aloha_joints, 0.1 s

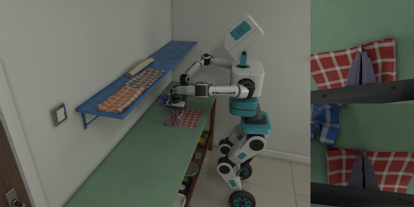R joints 98 15 -111 83 100 -73 -19, 494 -56 28, 0 0 -100, -99 11 0, 3. L joints 102 32 -117 86 102 -71 -47, 520 191 29, 0 0 -100, 99 -11 0, 3. Torso joints 293. Base. Camera 207 1810 999, 25 -86 -44, -96 -26 -4
[1.776, 0.565, -2.041, 1.495, 1.781, -1.232, -0.826, 0.02, 1.715, 0.270, -1.938, 1.449, 1.752, -1.268, -0.330, 0.02, 0.293, 0.000, 0.000, 0.000]

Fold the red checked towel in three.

[1.754, 0.548, -2.042, 1.457, 1.779, -1.222, -0.843, 0.04, 1.694, 0.262, -1.939, 1.414, 1.745, -1.262, -0.353, 0.05, 0.293, 0.000, 0.000, 0.000]
